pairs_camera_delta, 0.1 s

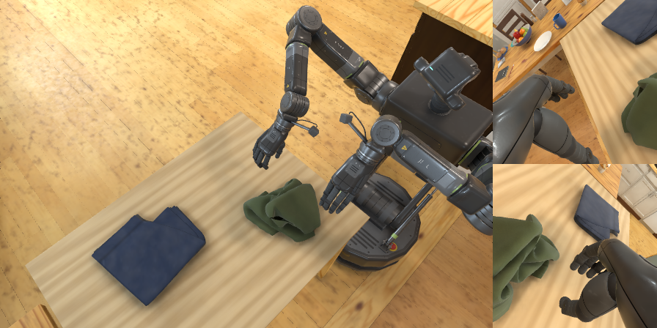R 88 -13 1233, 1 53 85, -72 59 -36, 45, tips 15 19 124, 21 78 125, 4 80 125, -12 80 122, -27 82 109. L 254 75 993, 1 53 85, 72 -59 36, 96, tips 15 12 123, 21 -106 124, 4 -106 125, -13 -107 122, -28 -104 102. Base. Camera 1965, -1 -53 -85

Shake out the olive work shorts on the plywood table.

R: position x=-4 y=+36 z=+13 rotation rx=-0.4 ry=-0.2 rz=+0.1 grip=+4 thumb thumb_x=-1 thumb_y=-4 thumb_z=+0 index index_x=+0 index_y=+1 index_z=+0 middle middle_x=+0 middle_y=-1 middle_z=+0 ring ring_x=+0 ring_y=+0 ring_z=+0 little little_x=+0 little_y=+0 little_z=+0 | L: position x=+0 y=+0 z=+0 rotation rx=+0.0 ry=-0.1 rz=+0.1
